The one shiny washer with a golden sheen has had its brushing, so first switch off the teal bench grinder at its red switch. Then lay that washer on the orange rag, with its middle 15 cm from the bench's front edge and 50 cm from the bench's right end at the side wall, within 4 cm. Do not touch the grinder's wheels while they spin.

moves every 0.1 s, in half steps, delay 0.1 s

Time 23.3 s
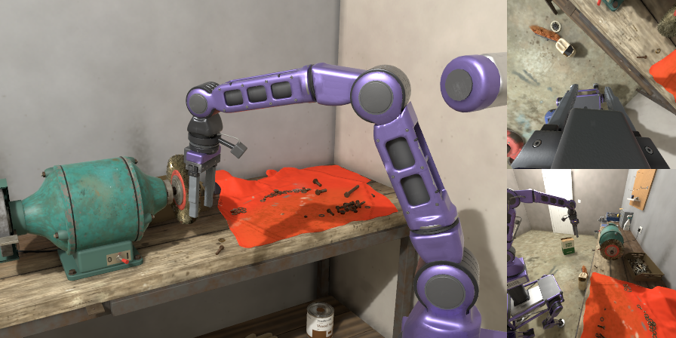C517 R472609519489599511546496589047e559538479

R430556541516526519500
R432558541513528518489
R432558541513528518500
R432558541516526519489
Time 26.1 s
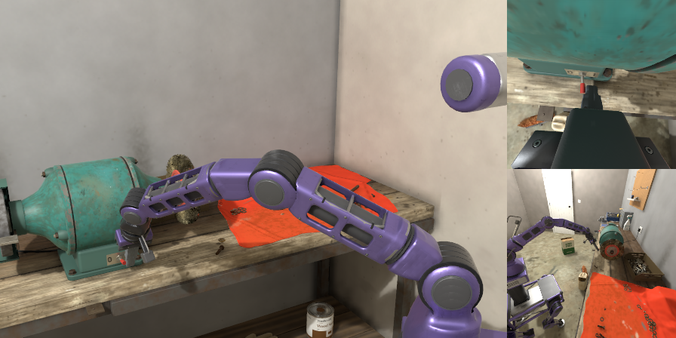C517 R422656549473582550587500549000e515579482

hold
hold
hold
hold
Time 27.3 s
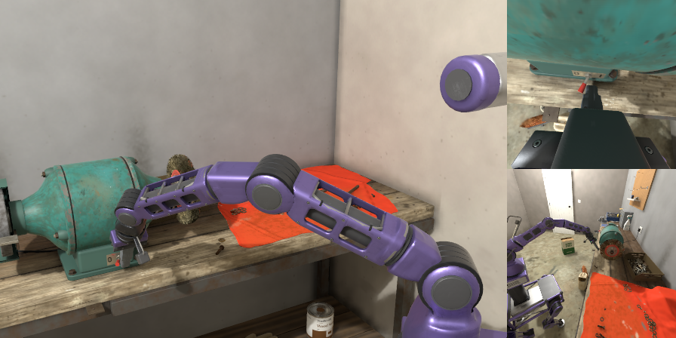C517 R420656548472582550588500548000e514580482

R561466499498488498509
R579476520495482497500
R585494543493478495507
R587504555493474493500
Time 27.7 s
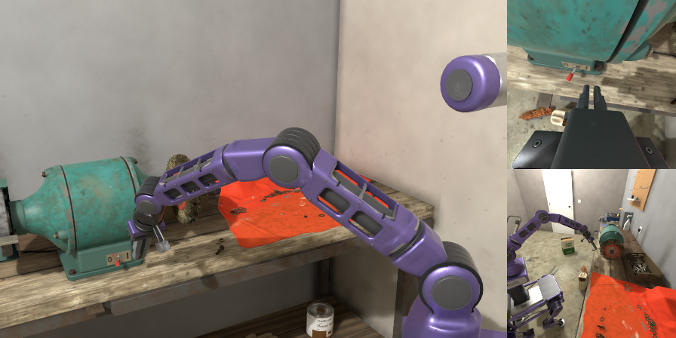C517 R432650548469583547583500555008e524565482

R585504555493474495505
R585504555493474495500
R588504557493474493505
R587504555491474496500
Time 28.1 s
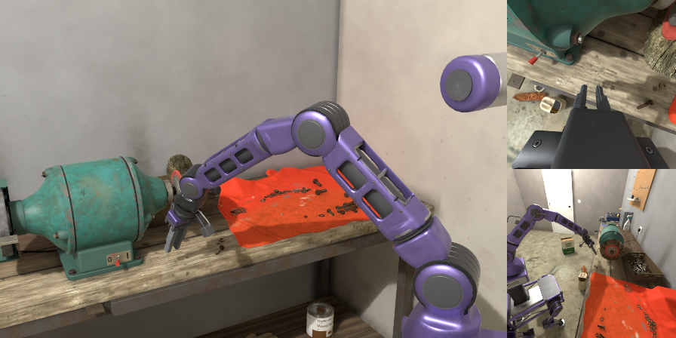C517 R451650560464586537571500570017e539555496

R585504555491474496505
R586504559493472495500
R582504560493470495504
R572508562493468493500
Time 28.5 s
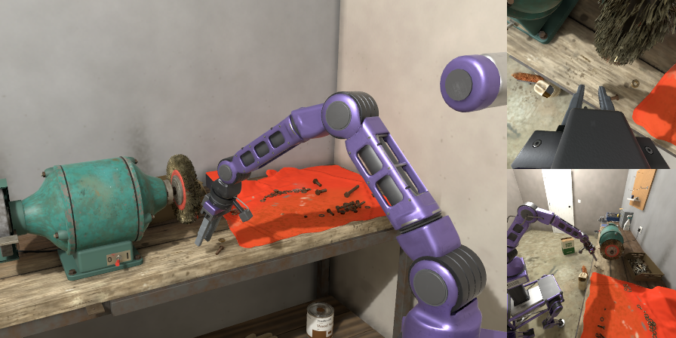C517 R469651573461589524555501583027e555553511

R557512567491466494500
R534514565491466494500
R516514564493466493500
R496514556493468493500
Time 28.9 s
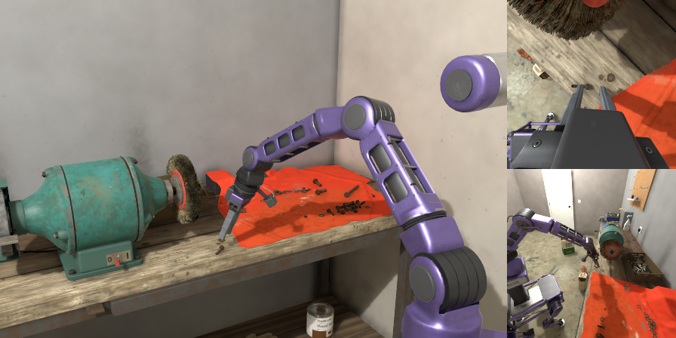C517 R482653587461592509533505594031e565560527

R489514549493470495503
R486510533495478497500
R488506521498488498500
hold
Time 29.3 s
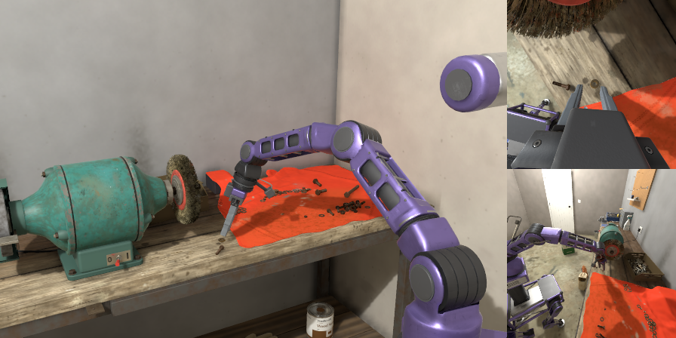C517 R480656597465593497513509599034e561576537

hold
R500498500
hold
hold
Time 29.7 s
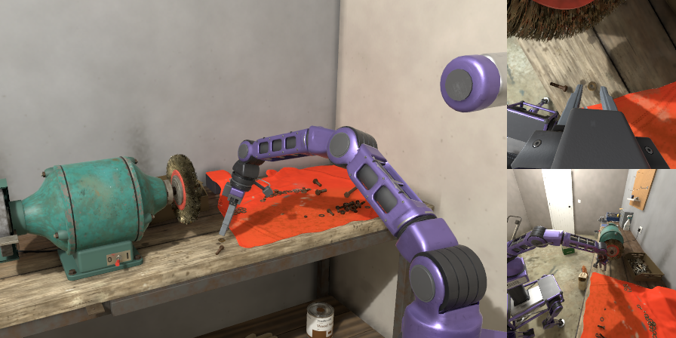C517 R479656598465593496511509599034e560579538

hold
hold
hold
hold
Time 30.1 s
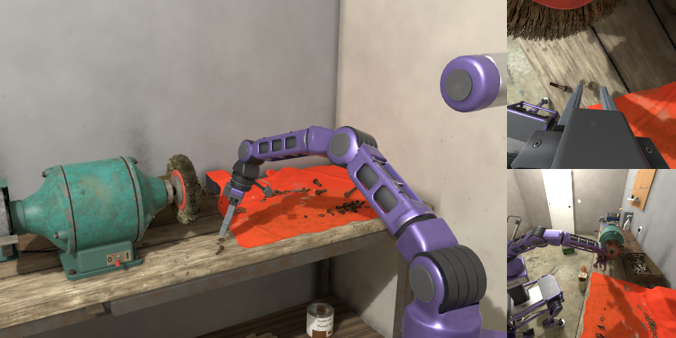C517 R479656598465593496511509599034e560579538

hold
hold
hold
R492508501
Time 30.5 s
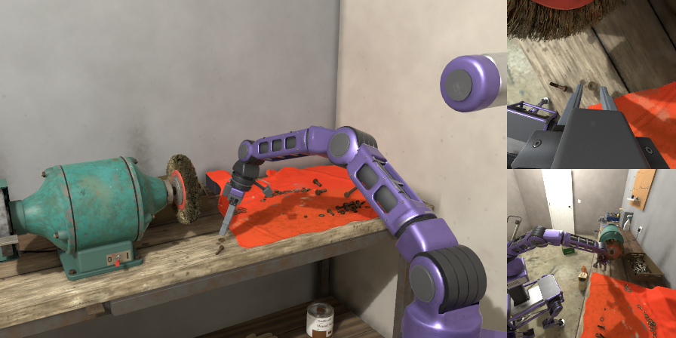C517 R479656598465593496511509599034e560579538

R486516503
R486522501
R490522500
R494518501
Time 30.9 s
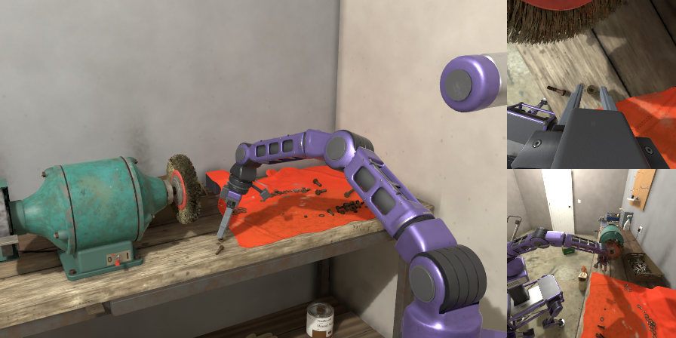C517 R477659598465593496511509599034e558581539

R498512500
R500506500
hold
hold
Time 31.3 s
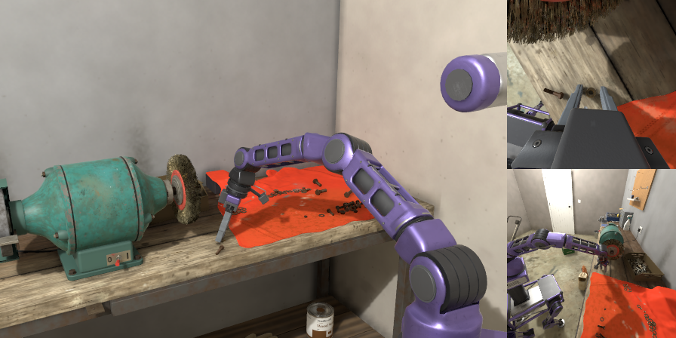C517 R476661598465593496511509599034e557583539

hold
hold
hold
hold
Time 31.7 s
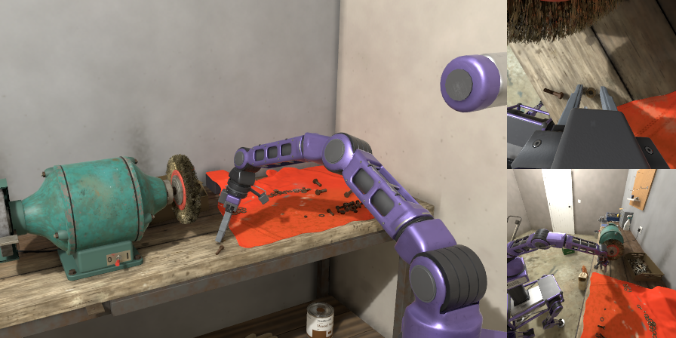C517 R476661598465593496511509599034e557583539

hold
hold
R500504500500498500484
hold
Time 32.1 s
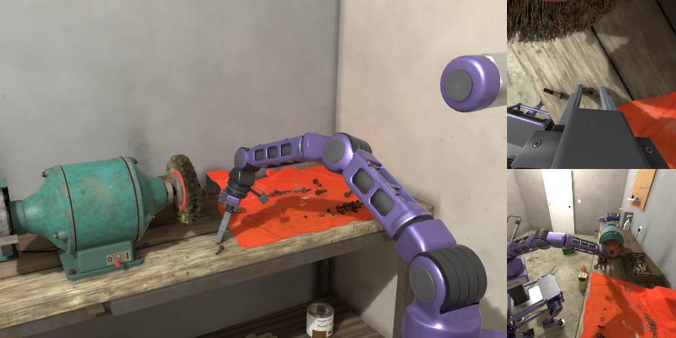C517 R476661598465593496511508599034e557583539

hold
R500502498498500498496
hold
R500502500500500500500
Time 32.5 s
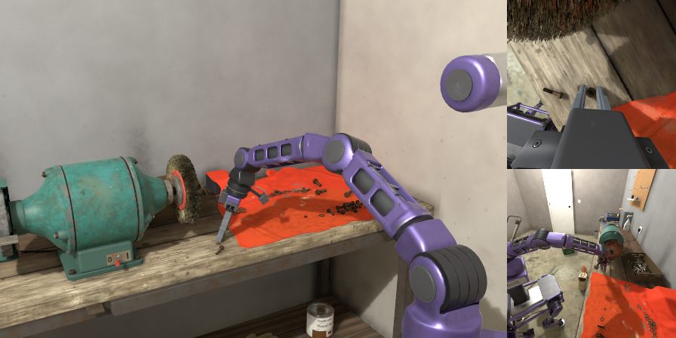C517 R476661598465594495510509599019e557583539

hold
hold
hold
R500492500
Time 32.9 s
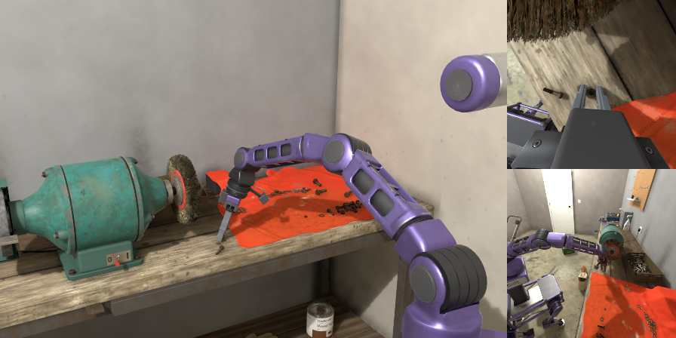C517 R476662598465594496510509599019e557583539

R496484501
R481482506506500499500
R467490508512500498500
R467502510512500498500
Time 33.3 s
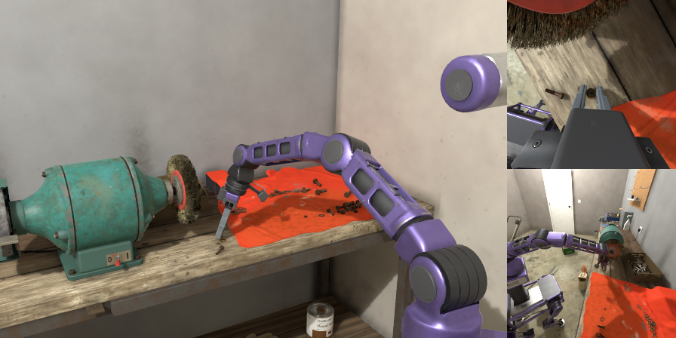C517 R475659599465594497510507599019e556583538

R473512509510500500500
R483516505
R494514501
hold
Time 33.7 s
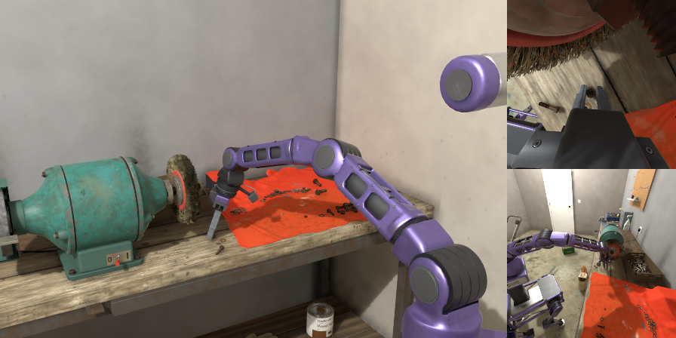C517 R469661600466594503510500599019e551585537

hold
hold
hold
hold
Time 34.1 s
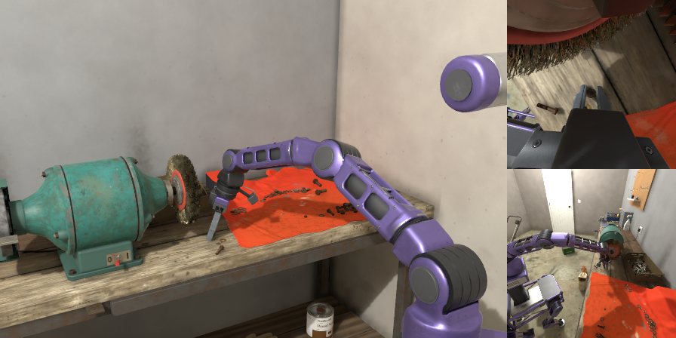C517 R469662600466594503510500599019e551586537

R500500500500500500514
hold
hold
hold
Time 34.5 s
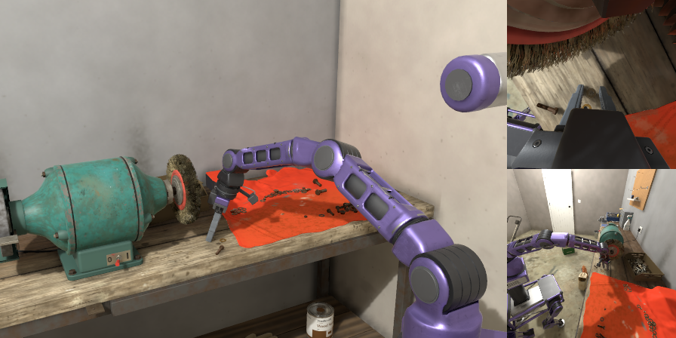C517 R469662600466594503510500599033e551586537

hold
R502490500
R506482499
R523482494
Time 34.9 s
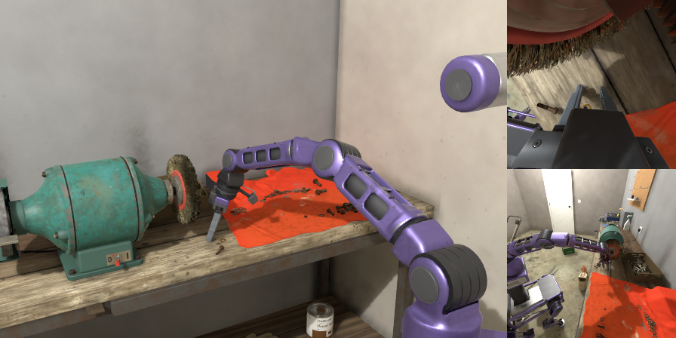C517 R469661600466594503510500599033e551585537

R541492488
R539504489
R525516493
R511518496
